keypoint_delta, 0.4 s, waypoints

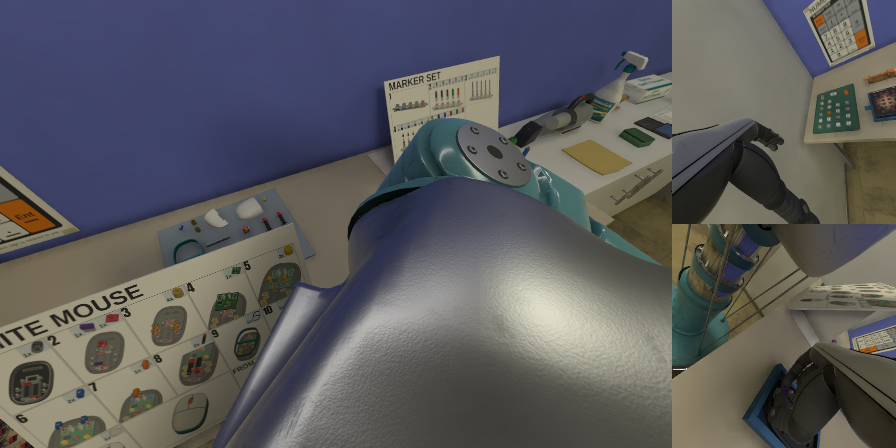R 133 559 274, -4 96 27, -91 8 -41, 3, tips 18 34 106, 18 58 107, 6 45 63. L -487 214 -380, 0 100 0, 93 0 -36, 96, tips 15 12 123, 21 -106 124, 4 -106 125. Base. Head -69 51. Camera 1397, 0 78 63, 100 0 0

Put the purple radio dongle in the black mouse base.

R502498514491508467499505470t500504498i501494497m500500500 L500500500 B500500500
